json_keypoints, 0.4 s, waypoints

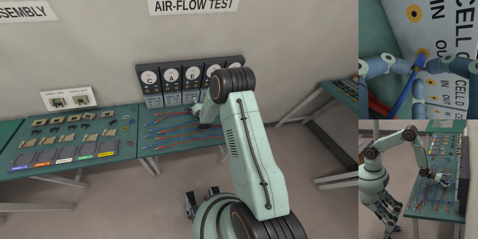R 639 -33 45, 94 -11 -33, 17 -68 71, 24, tips 0 -20 132, 17 10 133, -17 10 133. Base. Head -10 54. Camera 46 197 693, 58 -10 -81, -17 -98 0
{"arm": {"points": [526.2, -19.7, 84.4, 635.2, -18.1, 29.8, 642.5, -47.8, 60.9], "thumb": [0.0, -19.8, 132.3], "index": [17.3, 9.8, 132.7], "middle": [-17.0, 10.2, 132.8]}, "base": [0.0, 0.0, 0.000], "head": [-0.175, 0.943]}

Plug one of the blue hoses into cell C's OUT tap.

{"arm": {"points": [526.2, -19.6, 84.3, 636.3, -22.5, 34.3, 641.4, -43.2, 55.9], "thumb": [0.0, -12.4, 132.3], "index": [10.5, 5.7, 132.9], "middle": [-9.7, 5.5, 132.9]}, "base": [-0.6, 0.3, 0.000], "head": [-0.177, 0.940]}
